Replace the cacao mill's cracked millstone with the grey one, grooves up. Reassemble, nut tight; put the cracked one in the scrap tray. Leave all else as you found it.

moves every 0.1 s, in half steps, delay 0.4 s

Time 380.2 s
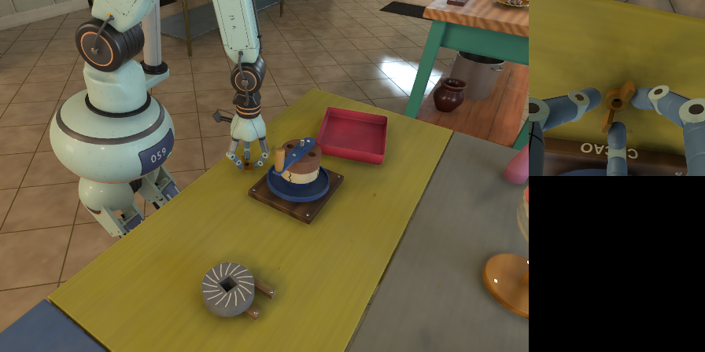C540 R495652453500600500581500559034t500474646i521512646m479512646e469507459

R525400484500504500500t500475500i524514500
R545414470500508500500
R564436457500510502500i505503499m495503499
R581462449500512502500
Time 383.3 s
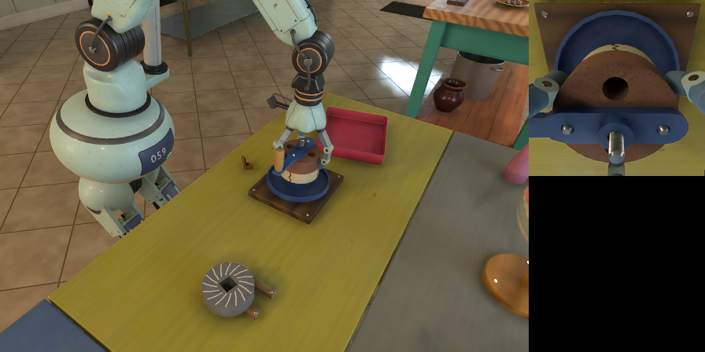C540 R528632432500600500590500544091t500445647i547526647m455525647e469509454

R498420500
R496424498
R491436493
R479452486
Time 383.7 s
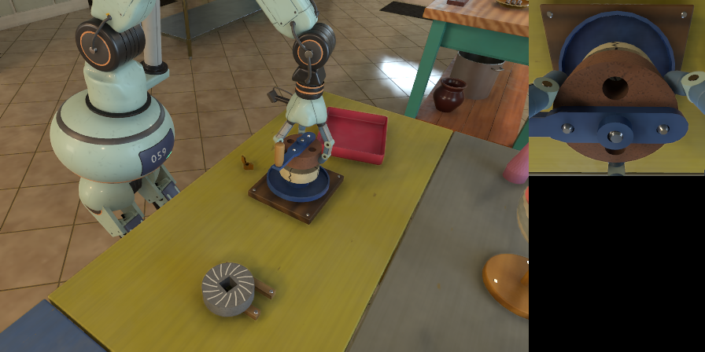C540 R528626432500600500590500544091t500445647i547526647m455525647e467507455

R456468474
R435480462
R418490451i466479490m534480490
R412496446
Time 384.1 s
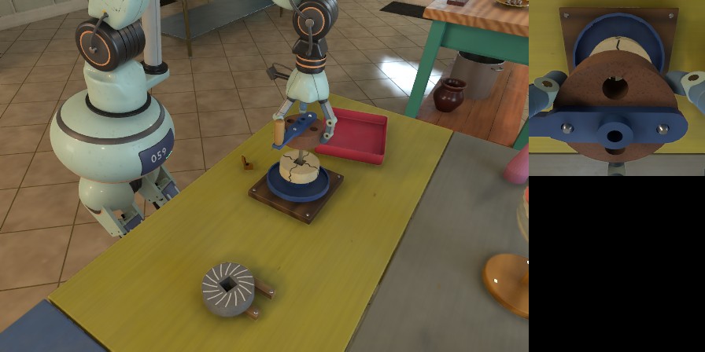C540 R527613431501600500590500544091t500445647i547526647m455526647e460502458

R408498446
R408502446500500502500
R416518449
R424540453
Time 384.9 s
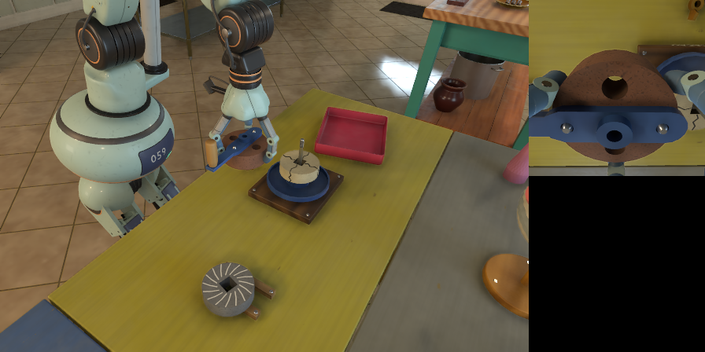C540 R493614411501600500590499544091t500444647i547525647m455525647e444495455

R496592500
R498582502500500500500i466480491m533480491
R500560502
R500536500
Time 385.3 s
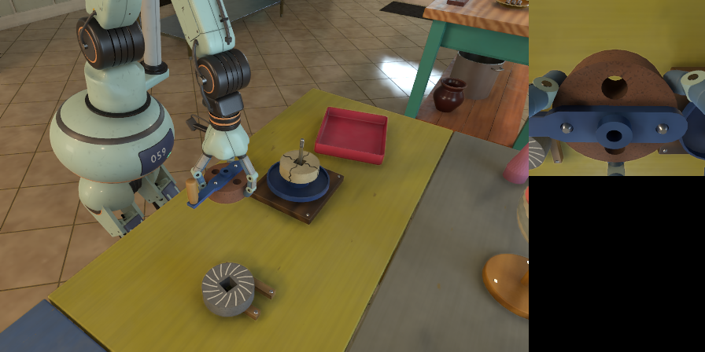C540 R485634406500600500590500544091t500444647i547525647m455525647e449500446

R500518500
R500518502t500518499i474484495m525484495
Rt500506500i491494499m509495499
Rt500499500i501501500m499501500
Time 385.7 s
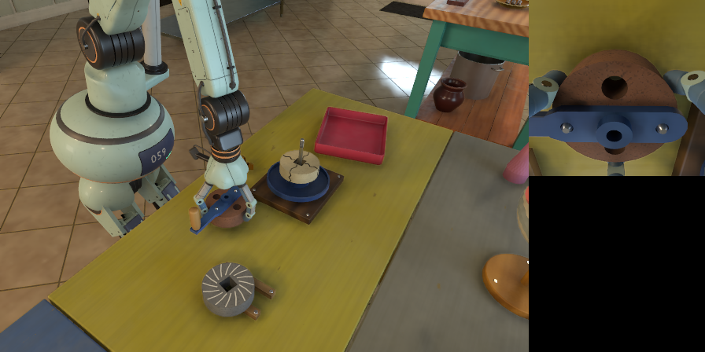C540 R485651406500600501590500544091t500444647i547525647m455525647e459510436

Rt500497500i503502500m497502500
Rt500496500i504503500m496503500
Rt500487500i512508500m486509500
Rt500491500i510507500m488508500
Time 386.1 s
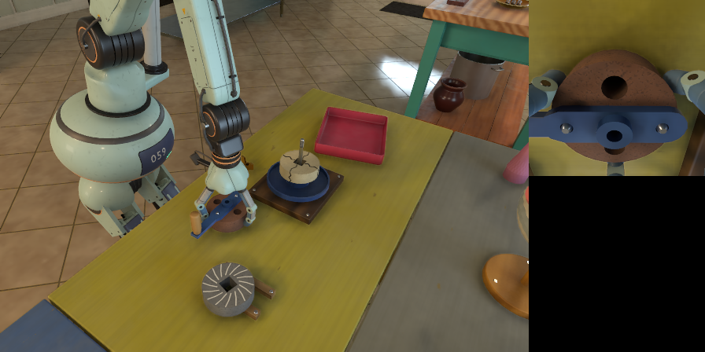C540 R485654406500600500590500544093t500443647i548525647m454525647e461512434

Ri506505500m493505500
hold
hold
hold
hold
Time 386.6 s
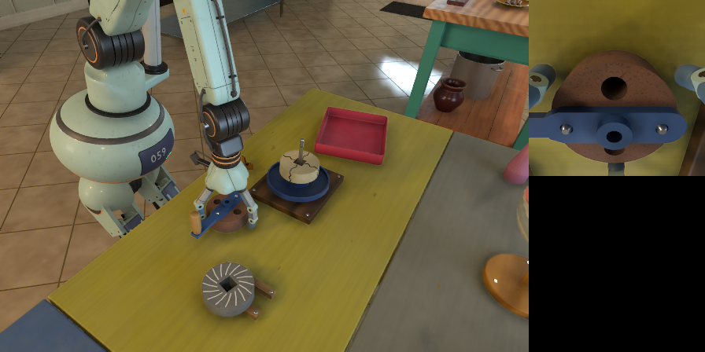C540 R485654406500600500590500544118t500432647i558533647m442533647e461512434

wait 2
R500488500
R500474500
R500456500
R500438500
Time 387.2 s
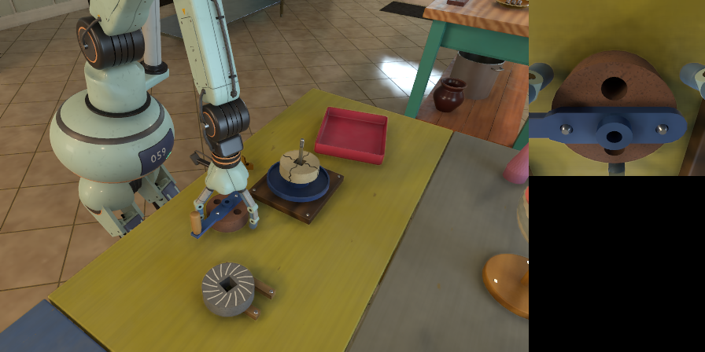C540 R485654406500600500590500544121t500431647i559534647m441534647e461512434

R502416500
R506402503
R515396509
R529402519
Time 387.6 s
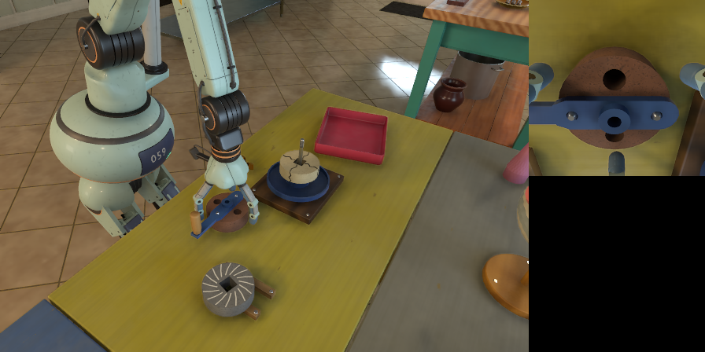C540 R485648406500600500590500544121t500431647i559534647m441534647e458509437

R552416531
R571438542
R584464551
R590486554500500500500
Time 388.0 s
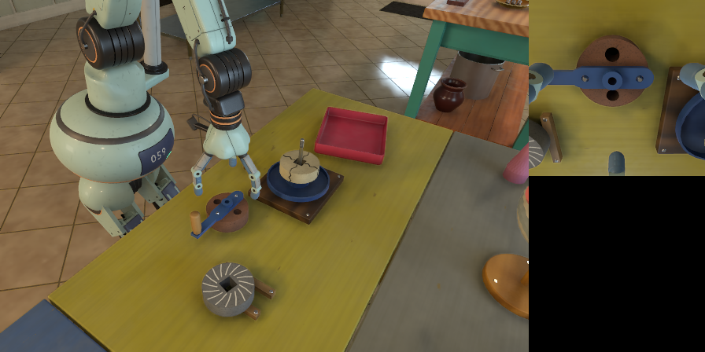C540 R486629407500600500590500544121t500431647i559534647m441534647e448499448

R594498554
R592502554
R586516554
R574536547
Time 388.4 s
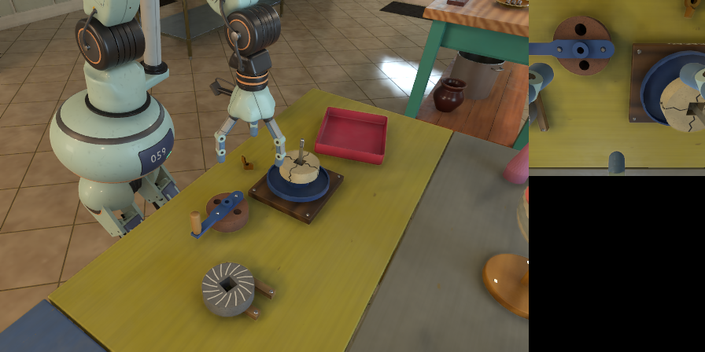C540 R500614415500600500590500544121t500431647i559534647m441534647e447496455

R554560531
R529578517
R511584507
R502578502
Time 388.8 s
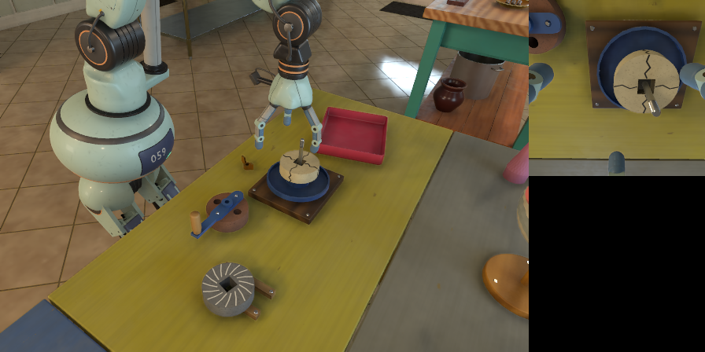C540 R520615427500600500590501544121t500431647i559534647m441534647e457500456

R500560500
R500536500
R500516500
hold
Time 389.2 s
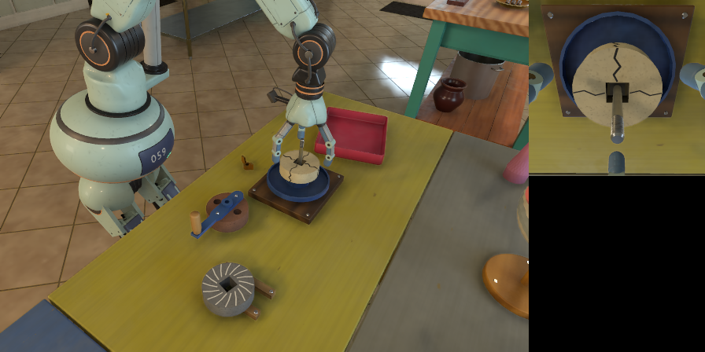C540 R528630432500600500590500544121t500431647i559534647m441534647e468509455

hold
Rt500507500i496498500m504498500
Rt500513500i491495500m509495500
Ri491495500m509495500
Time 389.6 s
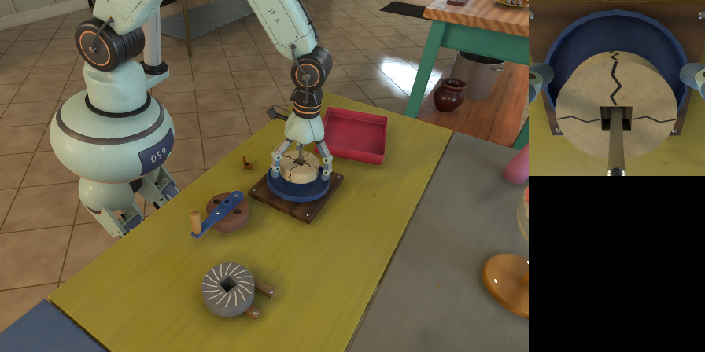C540 R528640432500600500590500544121t500431647i559534647m441534647e473513453

Ri491494500m509495500
Rt500503500i491494500m510495500
Rt500491500i491494500m510495500
Rt500499500i494497500m506497500
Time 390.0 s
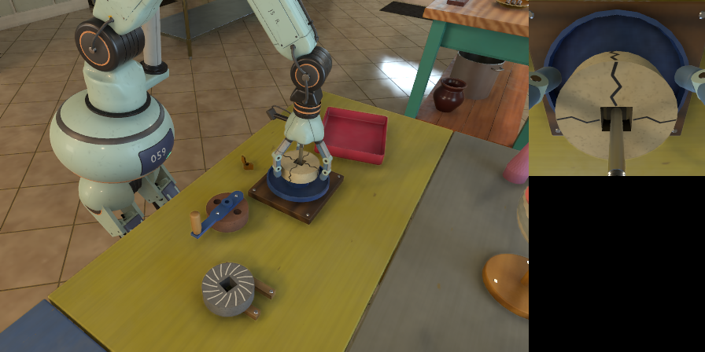C540 R528640432500600500590500544106t500441647i553531647m447531647e473513453

Rt500513499i480489497m519489497
Rt500527497i466482491m532482491
Rt500526497i463480490m535480490
hold
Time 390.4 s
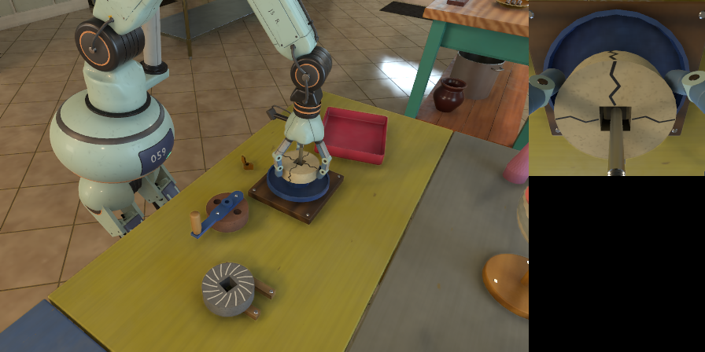C540 R528640432500600500590500544096t500439647i548526647m454526647e473513453

hold
R498488498
R498474498
R498452498
R498432500
R500418500
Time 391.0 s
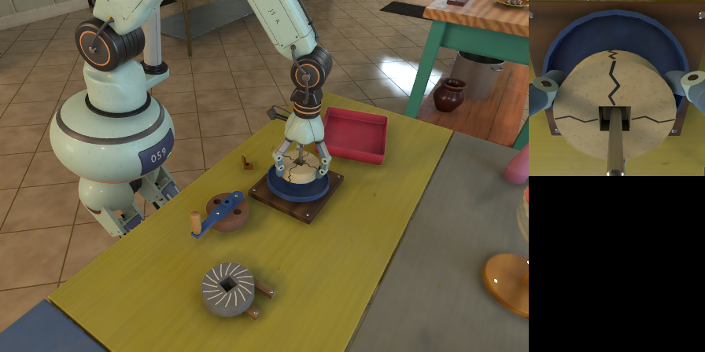C540 R528640432500600500590500544091t500444647i546526647m455525647e473513453

R502408500
R502416504m535482490
R507434511
R523460532
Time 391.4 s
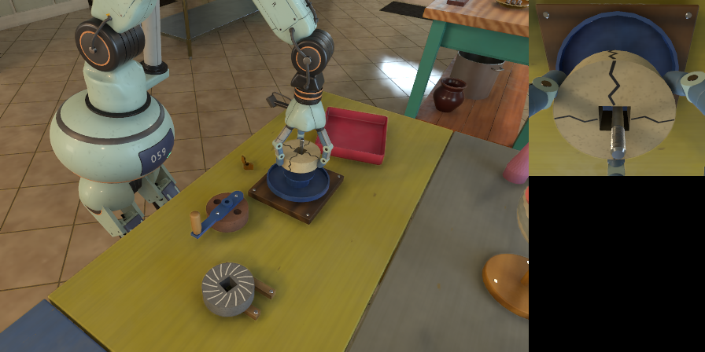C540 R528629432500600500590500544091t500444647i546526647m455525647e468509454

R541486556
R554508573
R559520583
R559526585500500500500
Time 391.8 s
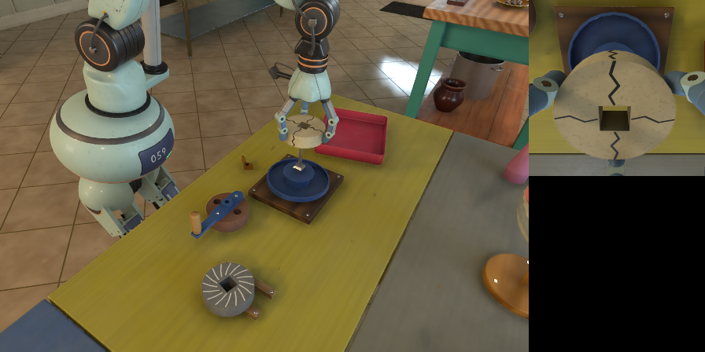C540 R529613434501600500590499544091t500444647i546526647m455525647e461502458

R561526586
R559526583
R559526583
R559526583
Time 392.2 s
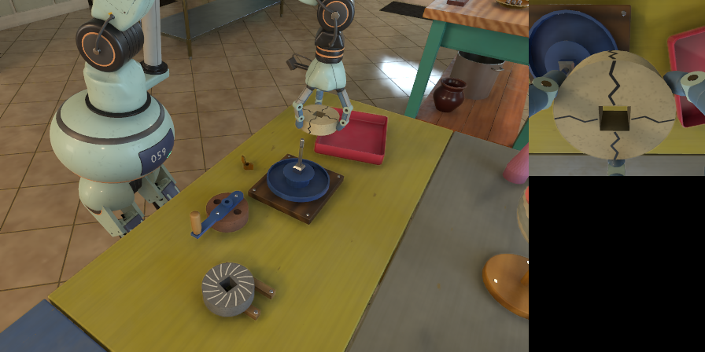C540 R541616450500600500590500544091t500444647i546526647m455525647e467506462

R559528583
R557536581
R556546577
R548558566
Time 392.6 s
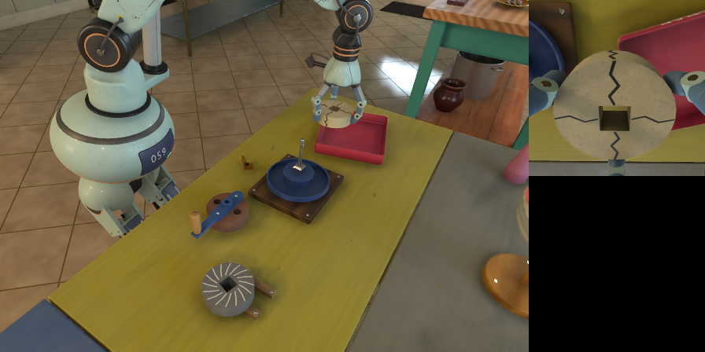C540 R554622468500600500590500544091t500444647i546526647m455525647e478514469

R541572558
R527578538i464481490m536483490
R515574517
R506556505
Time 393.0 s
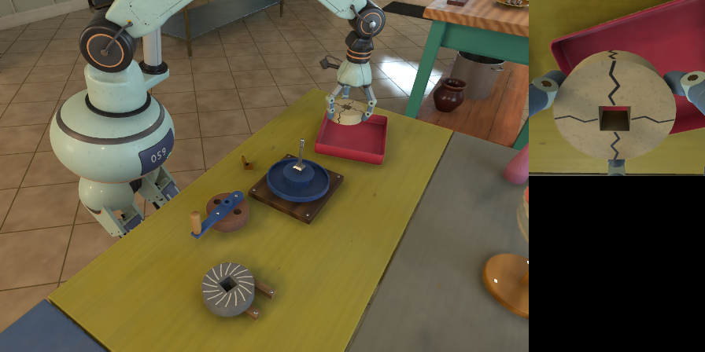C540 R567631486500600500590500544091t500444647i546526647m455525647e489526477

R500536500
R498524500
R498518500t500518499i472486494m528486494
R500508498t500506500i490495499m510495499
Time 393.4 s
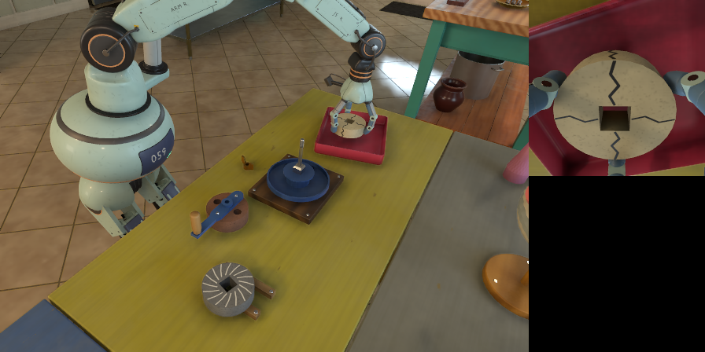C540 R572648493500600500590500544091t500444647i546526647m455526647e497541483

Rt500499500i501500500m499501500
Rt500497500i502501500m497502500
R498500500t500495500i504502500m496502500
Rt500486500i512508500m486508500
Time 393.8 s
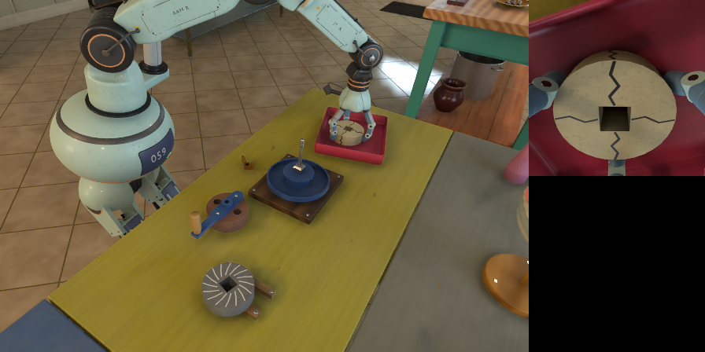C540 R572653493500600500590500544091t500444647i547526647m455526647e499544483

Rt500490500m488507500
Rt500495500i507505500
Ri501501500m498501500
Rt500501500
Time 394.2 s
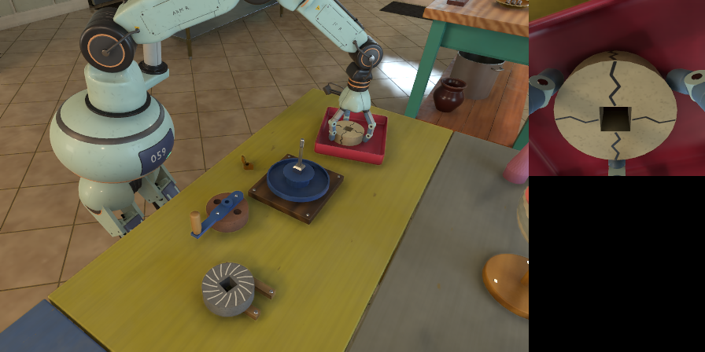C540 R572653493500600500590500544101t500439647i551528647m451528647e499544483

R500496500
R500486500
R500472500
R500452500
R500430500
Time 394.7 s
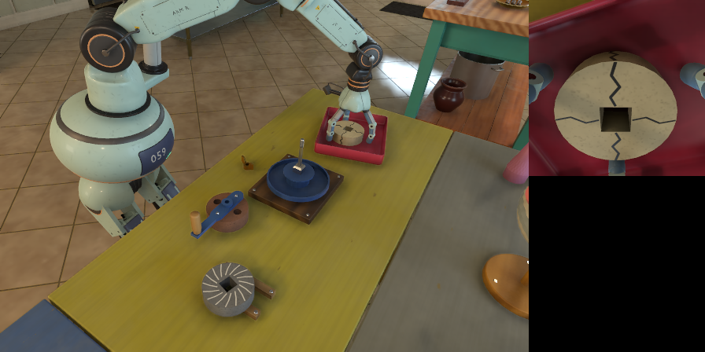C540 R572653493500600500590500544121t500432647i559534647m441534647e499544483

R496408496
R493396487
R484396471
R472410453500502502500
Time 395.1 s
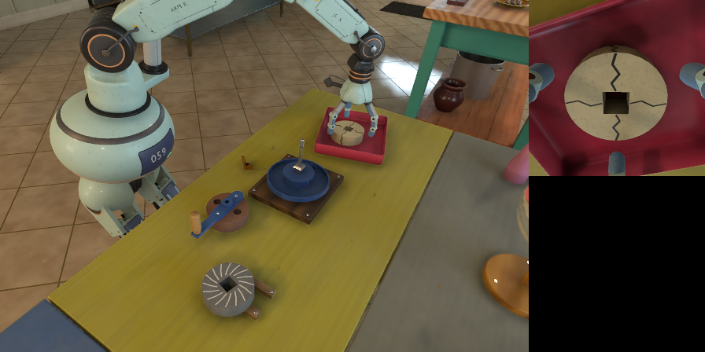C540 R572645493500600500590500544120t500432647i559534647m441534647e497541483

R462428434500504502500
R453446418500504502500
R448468409500504500500
R446484407500504500500
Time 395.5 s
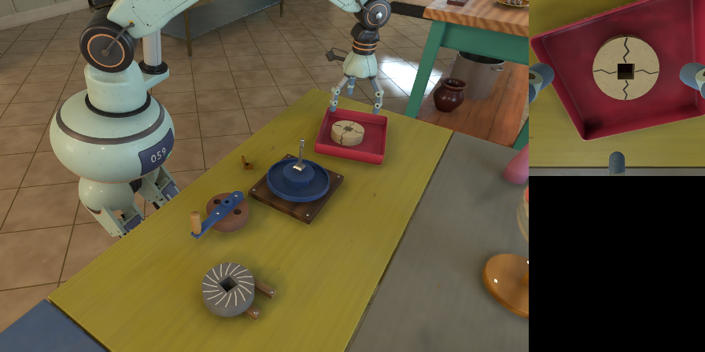C540 R569624488501600500590499544120t500432647i559534647m441534647e491529480

R446494405500506502500
R444498403498506502500
R444500403498504500500
R446500407500504500500
